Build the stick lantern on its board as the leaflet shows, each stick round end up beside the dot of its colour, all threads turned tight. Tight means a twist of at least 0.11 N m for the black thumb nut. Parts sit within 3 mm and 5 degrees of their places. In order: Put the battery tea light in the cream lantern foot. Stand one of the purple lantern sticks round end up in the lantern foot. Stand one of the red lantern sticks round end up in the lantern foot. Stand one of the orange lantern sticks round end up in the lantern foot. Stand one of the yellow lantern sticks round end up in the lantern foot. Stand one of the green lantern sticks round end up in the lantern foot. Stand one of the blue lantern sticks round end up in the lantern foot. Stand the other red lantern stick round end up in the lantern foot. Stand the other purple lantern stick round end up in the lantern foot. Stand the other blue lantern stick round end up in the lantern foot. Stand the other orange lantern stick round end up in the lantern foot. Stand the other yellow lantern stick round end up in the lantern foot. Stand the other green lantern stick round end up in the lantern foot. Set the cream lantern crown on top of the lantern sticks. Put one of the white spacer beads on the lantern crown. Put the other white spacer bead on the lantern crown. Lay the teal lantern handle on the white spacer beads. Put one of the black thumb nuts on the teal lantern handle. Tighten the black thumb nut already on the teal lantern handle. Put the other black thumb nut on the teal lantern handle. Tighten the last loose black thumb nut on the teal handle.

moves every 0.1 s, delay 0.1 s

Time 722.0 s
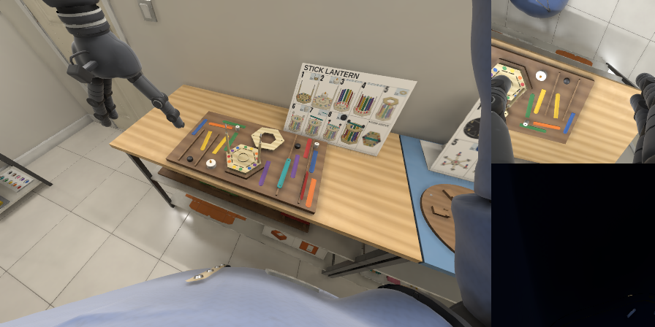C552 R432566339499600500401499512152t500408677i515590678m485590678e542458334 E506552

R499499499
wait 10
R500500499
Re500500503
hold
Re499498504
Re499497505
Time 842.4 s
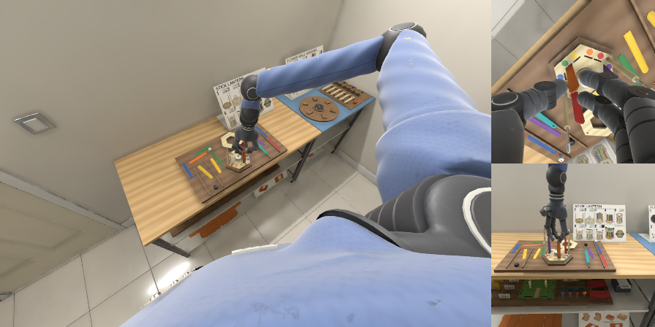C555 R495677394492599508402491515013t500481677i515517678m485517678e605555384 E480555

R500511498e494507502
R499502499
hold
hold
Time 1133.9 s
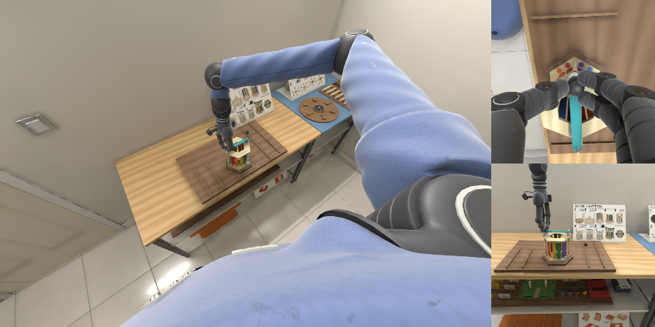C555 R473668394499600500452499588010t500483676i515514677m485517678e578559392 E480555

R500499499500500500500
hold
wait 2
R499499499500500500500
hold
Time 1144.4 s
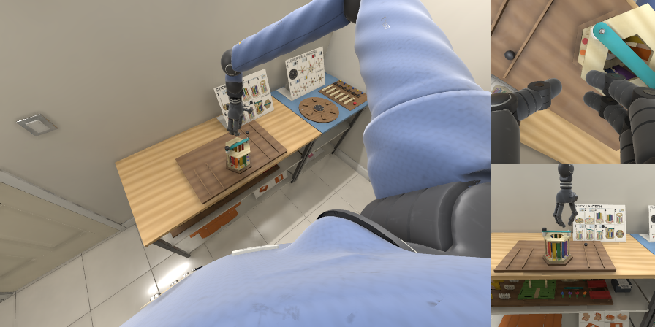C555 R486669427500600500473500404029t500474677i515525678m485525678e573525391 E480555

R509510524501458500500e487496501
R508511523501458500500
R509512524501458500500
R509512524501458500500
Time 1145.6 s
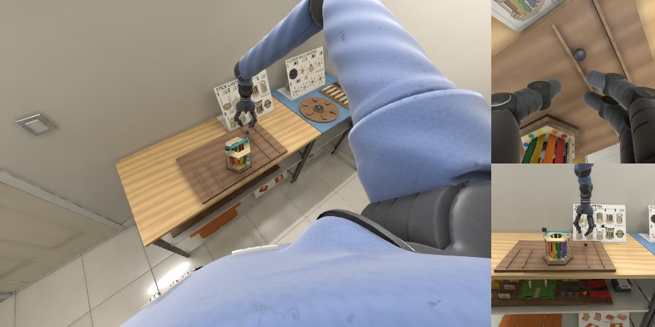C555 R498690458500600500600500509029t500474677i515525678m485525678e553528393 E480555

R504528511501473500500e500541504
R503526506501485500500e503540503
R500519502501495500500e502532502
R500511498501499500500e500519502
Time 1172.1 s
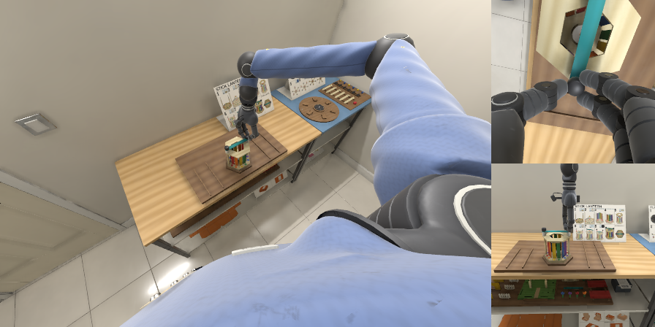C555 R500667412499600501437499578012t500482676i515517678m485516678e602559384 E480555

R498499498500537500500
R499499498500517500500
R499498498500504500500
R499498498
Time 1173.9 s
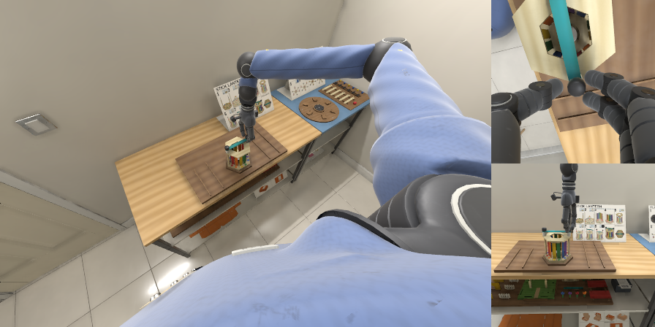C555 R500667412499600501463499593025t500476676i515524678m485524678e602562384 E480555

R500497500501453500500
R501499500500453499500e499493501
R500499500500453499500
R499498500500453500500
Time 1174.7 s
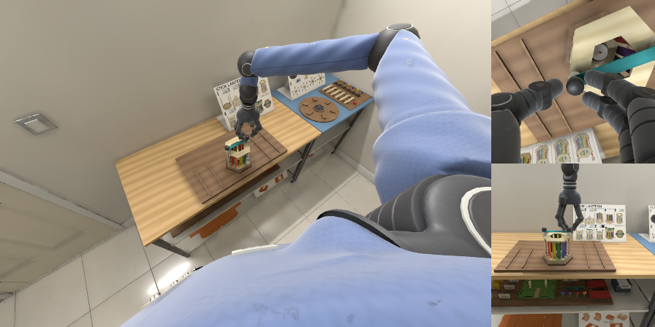C555 R500666413499600501403499476025t500475676i515524678m485523678e601554385 E480555

R498498500500453500500e498494501
R498498500500453500500
R498498499501453500500e498492501
R498499499501453500500
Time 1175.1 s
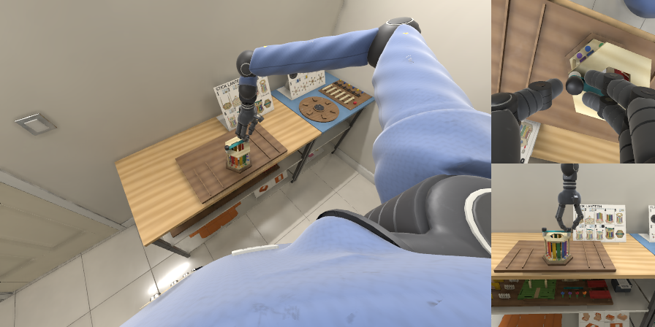C555 R500666414499600501443500418025t500475676i515524678m485523678e600551386 E480555

R498499499500453500500
R498498499500453500500e498491501
R499498499500453500500
R498498498500453499500
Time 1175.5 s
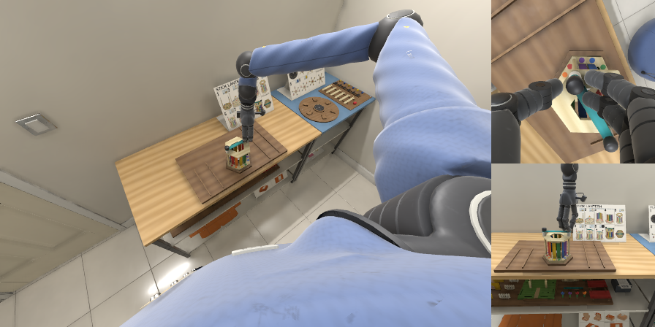C555 R499667414499600501512501401025t500475676i515524678m485523678e598548386 E480555

R498498497501453499500
R498498497500453500500e497492501
R499499497500453500500
R499498498500453500500
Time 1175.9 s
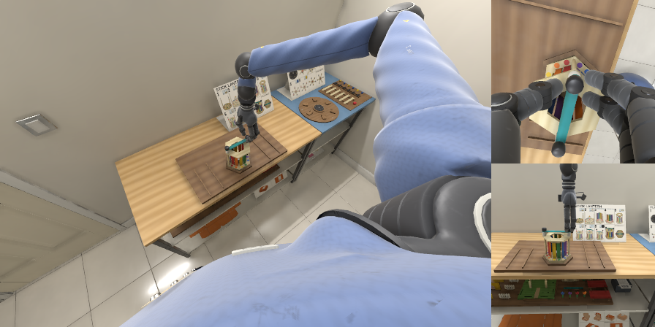C555 R499668413500600501574501433025t500475676i515524678m485523678e597545387 E480555

R499499497500453500500e498492500
R499498498500453500500
R500498498500453500500
R500497498500453500500e498489500
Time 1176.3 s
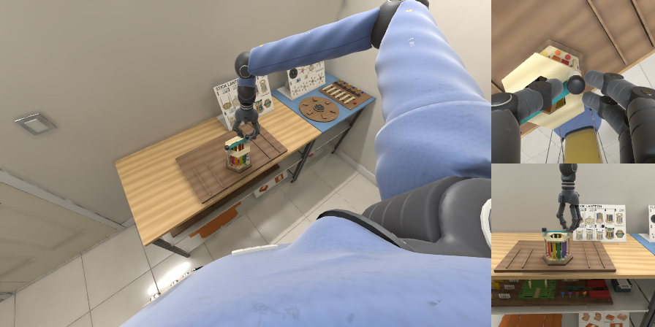C555 R498666413499600501600501499025t500475676i515524678m485523678e595539387 E480555

R500499497500453500500
R499499497500453500500
R500501497500453500500i500498499
R500500498501465500500t500505500i500494499m500496500
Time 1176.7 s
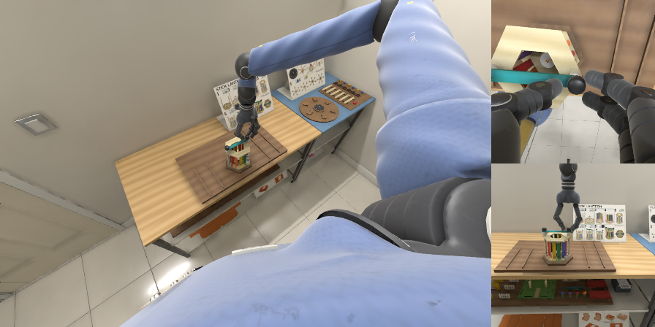C555 R499667412499600501576500565025t500475676i515523678m485523678e594535387 E480555

R500499499501485500500i500495500
R500498499500497500500i500496500m500496500
Rt500505500i500502500m500496500
R499499498m500496500
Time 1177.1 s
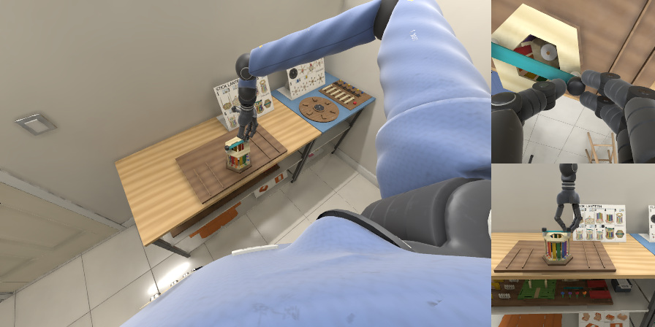C555 R499667412499600501559500581017t500480676i515519678m485519678e594533387 E480555

Rt500505500m500496500
Rt500501499i500497499m500499499
Rt500503498i500494499m500496498
Ri500495499
hold
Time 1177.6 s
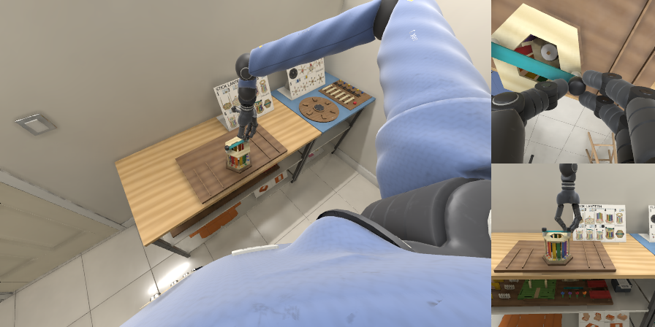C555 R499667412499600501559500580014t500483676i515520678m485518678e594534387 E480555

R499498498500513500500t500504499m500496499e500501500
R499498499500532500500
R498498499500544500500
R499498500500547500500t500505498i500496499m500495498
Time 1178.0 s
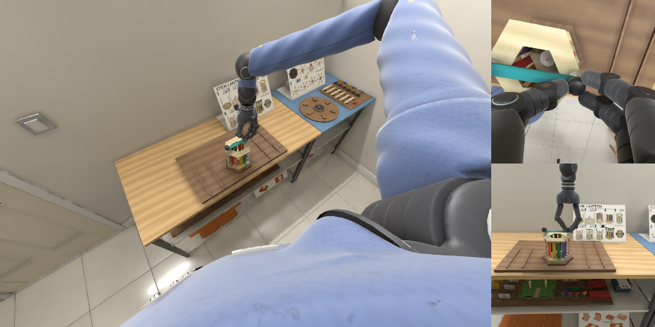C555 R499667412499600501581500558013t500483676i515519678m485518678e594534387 E480555

R499499500500547500500t500506498i500495499e504512500
R499499500500547500500m500495498
R499498500500547500500t500507498m500495499
R500499499500547500500e502510500
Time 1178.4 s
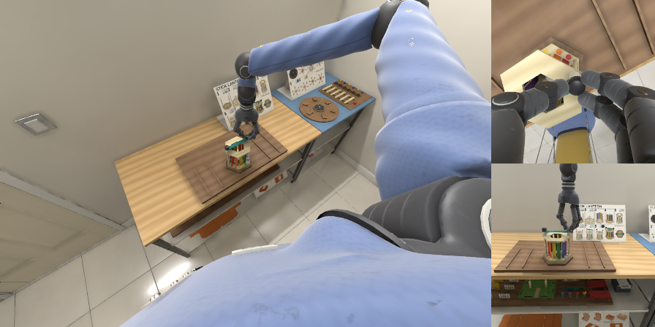C555 R498667413499600501599501490012t500483676i515519678m485517677e595539387 E480555

R500499499500548500500i500495498
R500499500500547500500
R501499499500547500500
R501499499500547500500
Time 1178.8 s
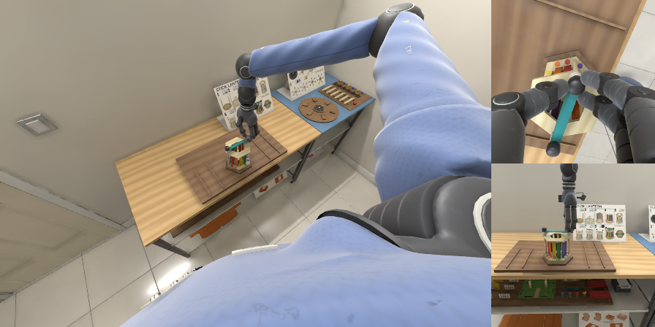C555 R499668414499600501568501427012t500483676i515518678m485517678e597545387 E480555

R501500499500547500500
R501499498500547500500
R501499498500547500500
R501499498500547500500
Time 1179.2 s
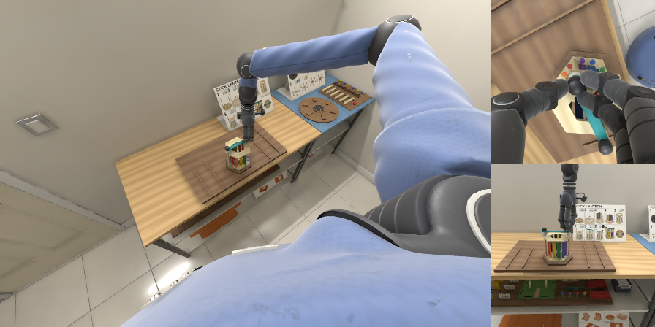C555 R499668414499600501502501400012t500483677i515518677m485517678e599550386 E480555

R501499497500547500500e500502501
R500499497500547500500
R500499497500547500500
R500500497499547500500
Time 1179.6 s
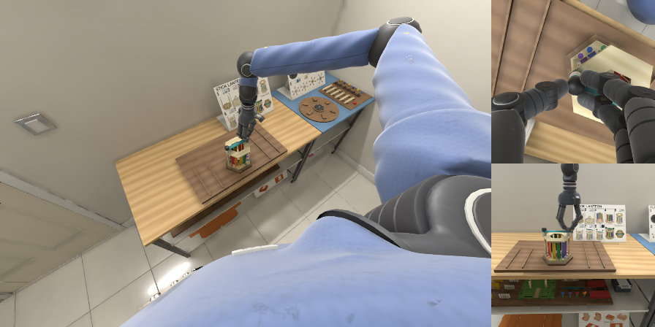C555 R500667414499600502436501423012t500483677i515518677m485517678e600551386 E480555

R500500497499547500500e500508500
R500499497500547500500
R499499496500547500500
R499499496500547500500
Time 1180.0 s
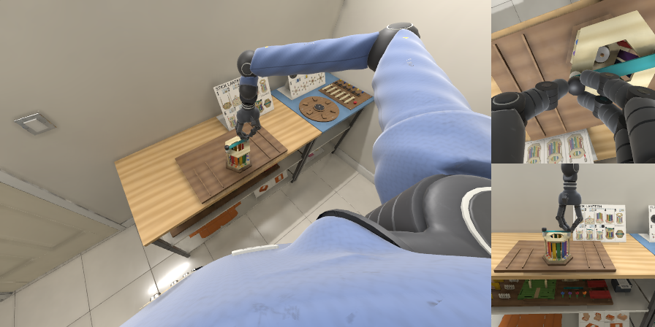C555 R500666413499600501401499485011t500483677i515518677m485517678e601554385 E480555

R499500496500547500500e501507499
R498499497500547500500e501506499
R498499497500547500500
R498499497500547500500
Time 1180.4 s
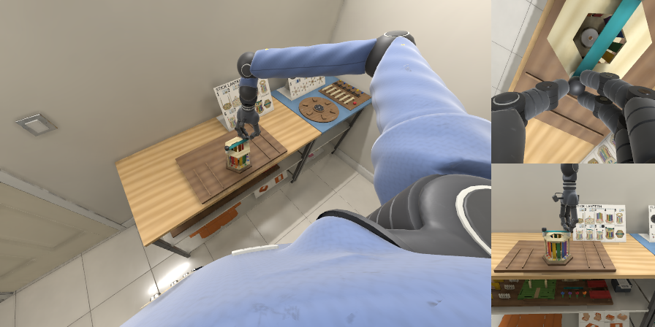C555 R500667413500600501416499554011t500483676i515518677m485517678e601558385 E480555

R498499497500547501500e501507499
R497499497500547501500
R498499497500533500500
R498499498500514500500
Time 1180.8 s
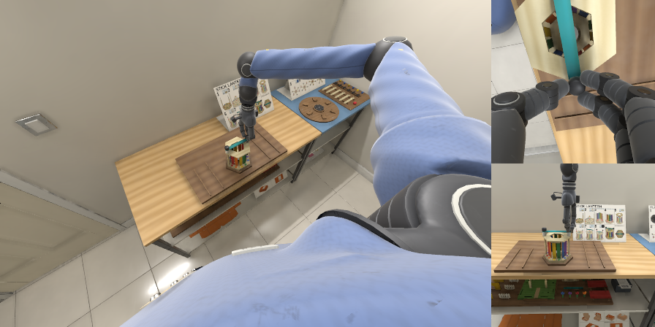C555 R500667412499600501470499595011t500484676i515518677m485517678e602561384 E480555

hold
hold
R499498499500500500500
hold
Rt500506497i500497500m500494498
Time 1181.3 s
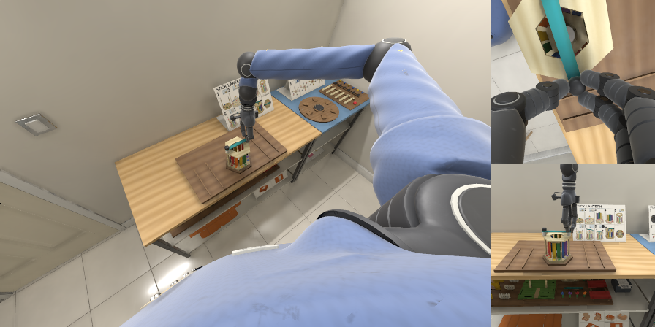C555 R500667412499600501477499597011t500484676i515518677m485517678e602562384 E480555

hold
hold
hold
hold
hold
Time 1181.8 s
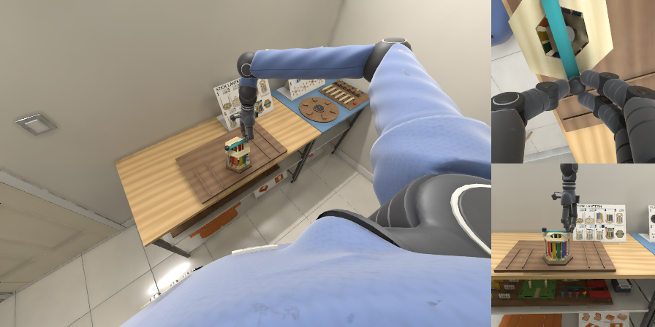C555 R500667412499600501476499597011t500484676i515518678m485517678e602562384 E480555

Rt500505498i500497499m500495498
Rt500502499i500499499m500498499
Rt500499500i500501500m500501500
Rt500498500i500502500m500502500
Rt500497500i500503500m500503500
R500499498t500496500i500505500m500504500
Rt500494500m500505500
Ri500502500m500503500
R499498499500499500500
